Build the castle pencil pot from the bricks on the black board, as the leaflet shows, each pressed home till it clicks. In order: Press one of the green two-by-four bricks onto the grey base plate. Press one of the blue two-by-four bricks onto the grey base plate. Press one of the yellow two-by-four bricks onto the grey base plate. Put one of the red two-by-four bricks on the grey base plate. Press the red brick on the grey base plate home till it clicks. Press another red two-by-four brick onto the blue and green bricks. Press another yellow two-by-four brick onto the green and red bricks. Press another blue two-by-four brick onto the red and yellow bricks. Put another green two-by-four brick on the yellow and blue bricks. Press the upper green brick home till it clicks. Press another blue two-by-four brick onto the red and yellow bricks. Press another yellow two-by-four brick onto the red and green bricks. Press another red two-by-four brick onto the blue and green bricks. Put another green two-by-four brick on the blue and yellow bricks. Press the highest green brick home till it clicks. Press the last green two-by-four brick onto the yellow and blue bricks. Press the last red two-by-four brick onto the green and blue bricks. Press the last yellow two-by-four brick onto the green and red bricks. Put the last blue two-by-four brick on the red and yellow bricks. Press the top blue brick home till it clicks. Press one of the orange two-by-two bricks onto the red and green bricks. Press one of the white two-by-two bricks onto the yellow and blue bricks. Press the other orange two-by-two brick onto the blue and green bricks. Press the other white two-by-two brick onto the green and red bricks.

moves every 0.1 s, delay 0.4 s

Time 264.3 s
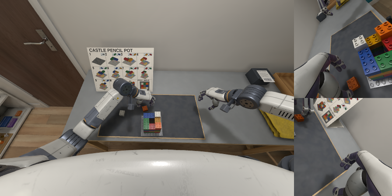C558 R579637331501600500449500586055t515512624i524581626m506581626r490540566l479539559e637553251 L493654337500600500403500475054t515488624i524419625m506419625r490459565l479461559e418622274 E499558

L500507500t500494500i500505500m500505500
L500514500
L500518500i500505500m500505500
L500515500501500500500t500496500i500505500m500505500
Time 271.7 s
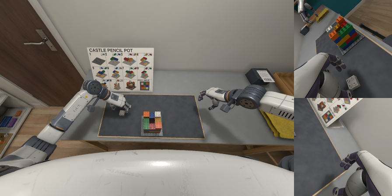C558 R579637331501600500449500586055t515512624i524581626m506581626r490540566l479539559e637553251 L456656330500600500400500510054t515488624i524419626m506418625r490460566l478461559e393614265 E499558

L501515501
L501518500t500495500i500505500m500505500
L501515500t500496500i500505500m500504500
L500511500t500496500i500506500m500504500
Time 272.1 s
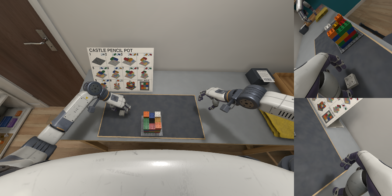C558 R579637331501600500449500586055t515512624i524581626m506581626r490540566l479539559e637553251 L456657330500600500400500510054t515488624i524419626m506418625r490460566l478461559e393614265 E499558

L500507500t500496500i500506500m500504500
Lt500496500i500506500m500504500
L500502500t500496500i500506500m500504500
Lt500496500i500506500m500504500
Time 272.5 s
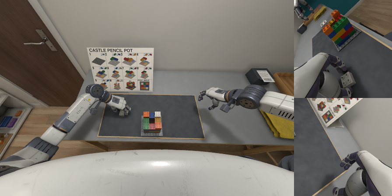C558 R579637331501600500449500586055t515512624i524581626m506581626r490540566l479539559e637553251 L456664330500600500401500510041t515482624i524426626m506425625r490460566l478461559e395615265 E499558

Lt500499500i500501499m500504500
Lt500501500m500504500
L499499500m500504501
L500493500i500499500m500504500
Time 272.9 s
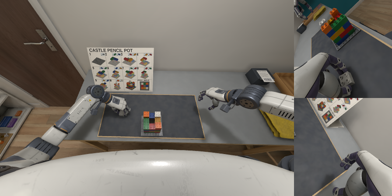C558 R579637331501600500449500586055t515512624i523581626m506581626r490540566l479539559e637553251 L456665330500600500401500511031t515478624i524433626m506430625r490460566l478461559e395616264 E499558

L501485499t501490499i499503500m500502499r500500499
L507474495500499500500t501481496i499507499m500505497r500500497l501499498
L514466490t502475493i499510497m500508496
L524463483500498500500i499511497m500510496r500500497l501499497
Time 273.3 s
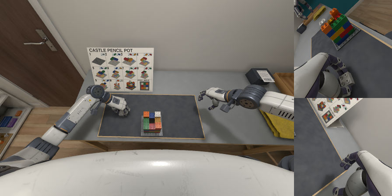C558 R579637331501600500449500586055t515512624i524581626m506581626r490540566l479539559e637553251 L456665330500600500401500510030t515479625i524434625m506434626r490460566l478461559e395616264 E499558

L531465478500498500500i498513496m499512495r500500497
L537468474500497499500r500500497l500500498
L540471472500497499500m499512496r500500497l500500498
L541474471499497500500
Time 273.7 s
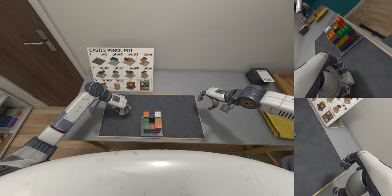C558 R579637331501600500449500586055t515512624i524581626m506581626r490540566l479539559e637553251 L459654327500600500400500509026t516475624i524434625m506433625r490460563l479460557e394614265 E499558

L542477470499497500500t501477493r500499497l500499498
L543480470500497500500
L543484469
L537492474500498500500r500499498l500499498
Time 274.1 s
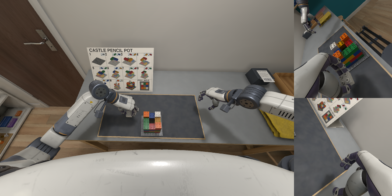C558 R579637331501600500449500586055t515512624i524581626m506581626r490540566l479539559e637553251 L473643317500600501400500506026t515475624i523434625m506434625r490460560l479460554e396616265 E499558

L528499480499498499500
L516505489
L506506496500499499500r499498499
L501505499
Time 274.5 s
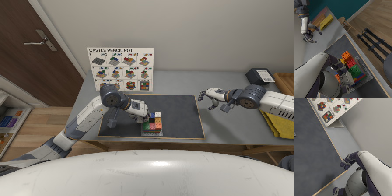C558 R579637331501600500449500586055t515512624i524581626m506581626r490540566l479539559e637553251 L489635306500600500400500502026t515475624i523434625m506434625r490459558l478459553e405620266 E499558

hold
hold
hold
L500506501498501500500
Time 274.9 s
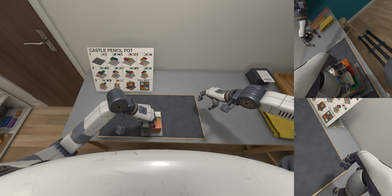C558 R579637331501600500449500586055t515512624i524581626m506581626r490540566l479539559e637553251 L495637302501600500400501500026t515475624i523434625m506434625r490457556l478458551e410623265 E499558

L501512502495501499500
L501515502
L501513501
L500510500
L500506500
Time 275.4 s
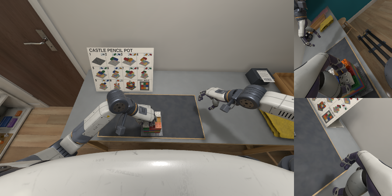C558 R579637331501600500449500586055t515512624i524581626m506581626r490540566l479539559e637553251 L495638302501600499400501500026t515475624i523434625m506434625r490457556l478458551e410623264 E499558

L500504500
L500503500
hold
hold
